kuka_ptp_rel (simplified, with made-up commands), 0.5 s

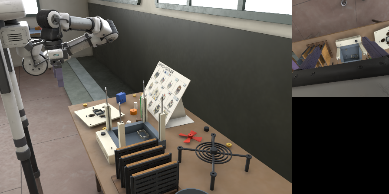R joints 2 106 55 134 54 102 35, 309 -265 404, 0 0 -100, 0 100 0, 110. Torso joints 685. Base. Camera 231 -1260 725, 38 84 -40, 91 -42 -2

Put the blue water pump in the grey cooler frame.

PTP_REL {A1 -28.42, A2 -1.31, A3 -0.10, A4 6.20, A5 -0.51, A6 -2.35, A7 11.62}
SET_torso({t1 -1.4})
